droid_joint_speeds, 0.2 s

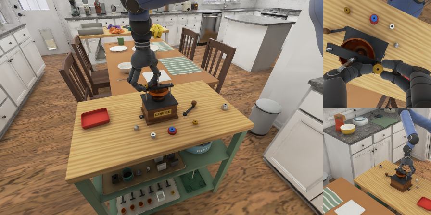R joints 126 13 -114 97 -71 33 47, 746 41 173, -1 0 -100, -57 82 0, 18, tips 0 -21 158, 15 19 160, -15 19 160. Torso joints 497. Base. Head -3 38. Camera 143 -7 526, 79 -3 -62, -4 -100 0

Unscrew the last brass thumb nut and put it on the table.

[0.06, -0.02, -0.09, 0.02, 0.10, 0.05, -0.14, 1.00, 0.000, 0.057, -0.032, 0.000, -0.046, -0.025, 0.000, -0.046, -0.025, -0.001, 0.000, 0.000, 0.00, 0.00, 0.00]
